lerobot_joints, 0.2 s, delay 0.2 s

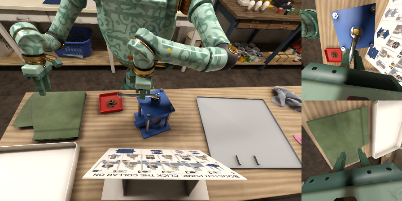R joints 22 35 -9 122 160 142 -134, 445 -315 172, 34 -2 -94, 91 25 33, 38. L joints 78 28 -71 106 127 -133 42, 433 103 231, 0 1 -100, 99 16 0, 13. Torso joints 390. Base. Camera 770 148 660, -59 -2 -81, -14 99 8
{"right_j1.pos": 22.1, "right_j2.pos": 34.7, "right_j3.pos": -8.6, "right_j4.pos": 122.2, "right_j5.pos": 159.6, "right_j6.pos": 141.5, "right_j7.pos": -134.2, "right_grip.pos": 35, "left_j1.pos": 77.7, "left_j2.pos": 27.7, "left_j3.pos": -70.9, "left_j4.pos": 105.8, "left_j5.pos": 126.9, "left_j6.pos": -132.6, "left_j7.pos": 41.8, "left_grip.pos": 12, "t1.pos": 389.6, "forward.pos": 0.0, "left.pos": 0.0, "turn_left.pos": 0.0}

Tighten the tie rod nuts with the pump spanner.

{"right_j1.pos": 22.0, "right_j2.pos": 34.7, "right_j3.pos": -8.6, "right_j4.pos": 122.3, "right_j5.pos": 159.7, "right_j6.pos": 141.5, "right_j7.pos": -134.2, "right_grip.pos": 35, "left_j1.pos": 72.6, "left_j2.pos": 16.3, "left_j3.pos": -71.3, "left_j4.pos": 111.8, "left_j5.pos": 128.3, "left_j6.pos": -139.7, "left_j7.pos": 20.2, "left_grip.pos": 0, "t1.pos": 389.6, "forward.pos": 0.0, "left.pos": 0.0, "turn_left.pos": 0.0}
